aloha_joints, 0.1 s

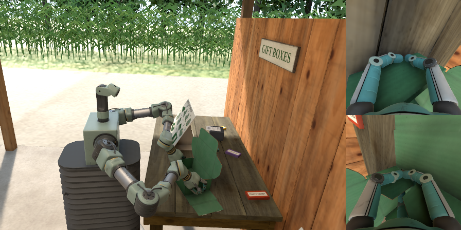R joints 65 60 -72 121 66 -73 -78, 559 -250 21, 67 19 -72, -73 33 -59, 2, tips 0 -9 144, 5 2 144, -12 1 145. L joints 101 4 -112 110 -147 99 125, 498 -23 17, 54 9 -83, 59 67 46, 13, tips 0 12 146, 11 -3 141, -17 -10 143. Torso joints 254. Base. Camera 168 -1367 904, 17 92 -36, 99 -16 5
[1.771, 0.064, -1.947, 1.923, -2.564, 1.727, 2.184, 0.09, 0.000, 0.012, 0.146, 0.011, -0.003, 0.141, -0.017, -0.010, 0.143, 1.138, 1.043, -1.251, 2.109, 1.151, -1.274, -1.366, 0.01, 0.000, -0.009, 0.144, 0.005, 0.002, 0.144, -0.012, 0.001, 0.145, 0.254, 0.000, 0.000, 0.000]

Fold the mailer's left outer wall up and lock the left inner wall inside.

[1.768, 0.048, -2.015, 1.976, -2.687, 1.735, 2.249, 0.00, 0.000, 0.004, 0.142, 0.010, -0.006, 0.142, -0.016, -0.009, 0.143, 1.160, 1.043, -1.255, 2.084, 1.212, -1.277, -1.389, 0.33, 0.000, -0.030, 0.146, 0.031, 0.018, 0.146, -0.031, 0.017, 0.146, 0.253, 0.000, 0.000, 0.000]
